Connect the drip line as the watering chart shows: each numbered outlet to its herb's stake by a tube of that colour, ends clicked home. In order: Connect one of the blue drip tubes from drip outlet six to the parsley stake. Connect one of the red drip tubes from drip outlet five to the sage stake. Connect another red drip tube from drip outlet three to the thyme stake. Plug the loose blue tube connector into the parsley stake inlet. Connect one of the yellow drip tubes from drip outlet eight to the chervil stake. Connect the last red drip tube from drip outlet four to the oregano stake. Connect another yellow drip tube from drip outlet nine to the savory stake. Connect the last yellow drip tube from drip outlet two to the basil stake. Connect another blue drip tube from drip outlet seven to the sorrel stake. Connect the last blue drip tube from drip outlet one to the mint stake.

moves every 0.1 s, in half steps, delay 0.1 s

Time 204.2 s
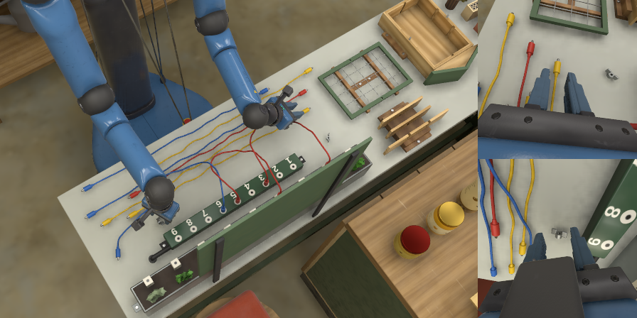C568 R466899360492600498586505449041e423840425 L570896447564564542555500417026e500846495

R502496499473508520500
R500498500473510520500
R500498500471510521500
R500498500471508521500
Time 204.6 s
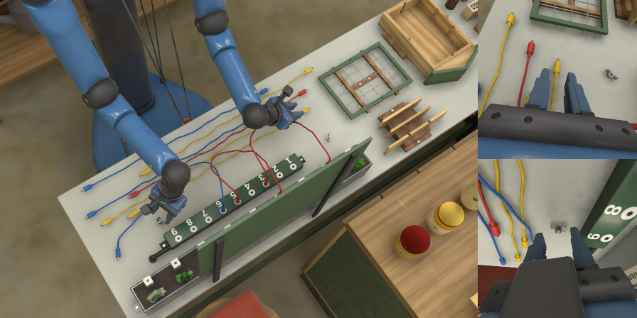C568 R466899360476594477581507441041e425842430 L570896448564564542555500417026e500846495

R500498500473508520500
R502498499472508518500
R502498499470508519500
R502498499471508521500
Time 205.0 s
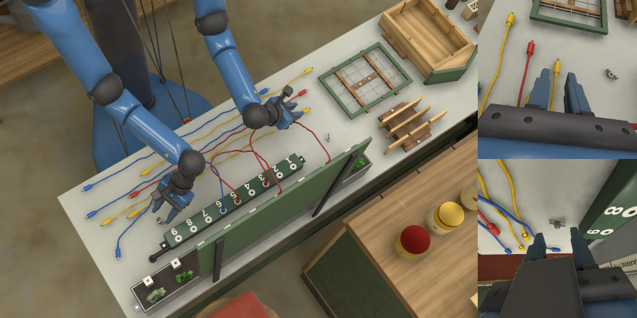C568 R466898360460582460576505435041e427842434 L570896447564564542555500417026e500846495

R501498498471508521500
R499498498473510520500
R500498500473510520500
R501498502479506514500
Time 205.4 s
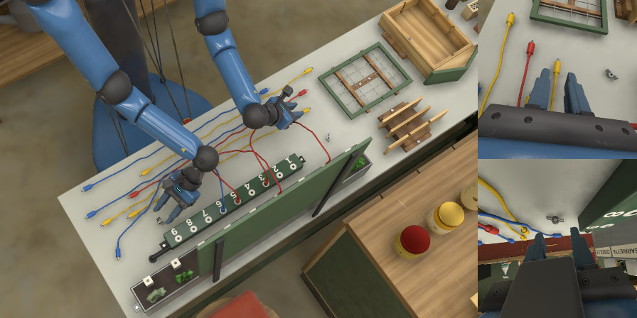C568 R466898359445564447571502429041e433840434 L570896448564564542555500417026e500846495

R500498500491502507500
hold
hold
hold
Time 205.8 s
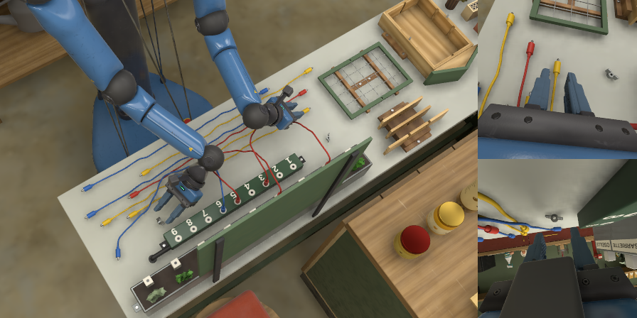C568 R466898359441557443569500428041e437838433 L570896448564564542555500417026e500846495

hold
R491508492500506500500
R485518485500510500500
R486526487
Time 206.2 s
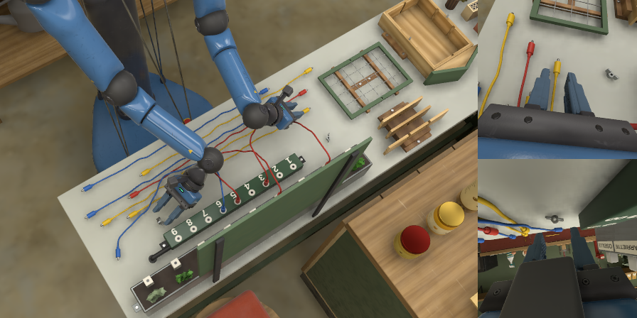C568 R465899358439557445567500426041e438837432 L570896448564564542555500417026e500846495

R489530491500502500500
R495526495
R500516500
R501508502
